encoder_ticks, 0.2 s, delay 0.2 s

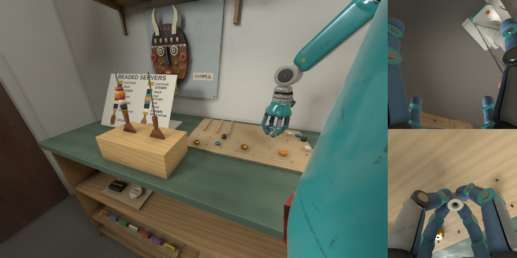R joints 40 115 -91 107 -74 38 56, 206 -625 862, -1 0 -100, -46 89 1, 14, tips 0 -10 124, 15 0 124, 0 17 124, -13 0 123. L joints 112 49 -67 78 -65 111 -30, 454 161 1274, 0 0 -100, 0 -100 0, 126, tips 0 73 123, 73 0 123, 0 -73 123, -73 0 123. Torso joints 477. Base. Head -49 26. Camera 137 -69 1102, 59 -68 -44, -75 -66 0
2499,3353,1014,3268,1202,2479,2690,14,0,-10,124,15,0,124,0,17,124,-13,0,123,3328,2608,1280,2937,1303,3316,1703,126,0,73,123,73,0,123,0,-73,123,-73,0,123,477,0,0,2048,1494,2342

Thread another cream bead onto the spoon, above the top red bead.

2559,3365,1125,3352,1145,2622,2775,0,0,0,118,1,0,117,0,2,117,-3,0,117,3328,2608,1280,2937,1303,3315,1703,126,0,73,123,73,0,123,0,-73,123,-73,0,123,477,0,0,2048,1494,2342
